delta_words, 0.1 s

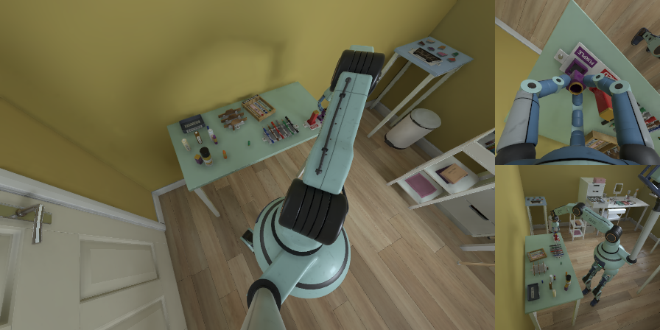R 435 671 704, 1 100 2, -82 2 -58, 22, tips 0 -21 145, 16 9 145, -16 9 146. Base. Camera 744, 0 88 47, 100 0 0

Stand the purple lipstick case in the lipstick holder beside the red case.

R down 6 away 1 tipaway 0 close 15t500514494i485491492m518490490 B500500500
